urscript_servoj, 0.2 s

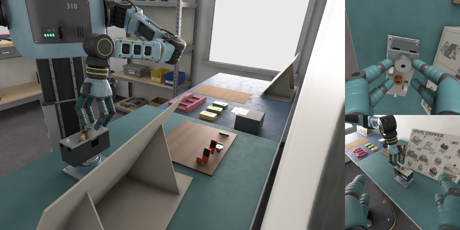R joints -32 50 59 127 -53 90 -137, 325 -302 352, 30 83 -48, 93 -37 -6, 112, tips 19 -66 131, 19 66 131, -19 66 131, -19 -66 131. L joints 63 25 -77 110 -116 88 113, 404 -4 143, 8 -18 -98, 83 55 -3, 30, tips 19 23 131, 19 -24 131, -19 -23 131, -19 23 131. Torso joints 798. Base. Camera 1032 -160 460, -74 52 -42, 56 83 4
servoj([-0.5602, 0.8760, 1.0363, 2.2145, -0.9304, 1.5714, -2.3902]) # right
rq_move(0) # right
set_thumb([0.019, -0.066, 0.131]) # right
set_index([0.019, 0.066, 0.131]) # right
set_middle([-0.019, 0.066, 0.131]) # right
set_ring([-0.019, -0.066, 0.131]) # right
servoj([1.0976, 0.4448, -1.3374, 1.9159, -2.0196, 1.5325, 1.9734]) # left
rq_move(187) # left
set_thumb([0.019, 0.023, 0.131]) # left
set_index([0.019, -0.024, 0.131]) # left
set_middle([-0.019, -0.023, 0.131]) # left
set_ring([-0.019, 0.023, 0.131]) # left
set_torso([0.798])
set_base([0.000, 0.000, 0.0000])

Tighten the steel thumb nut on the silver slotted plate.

servoj([1.0799, 0.4424, -1.3285, 1.9337, -2.0753, 1.5553, 2.1827]) # left
set_middle([-0.019, -0.022, 0.130]) # left
set_base([0.000, 0.000, -0.0001])
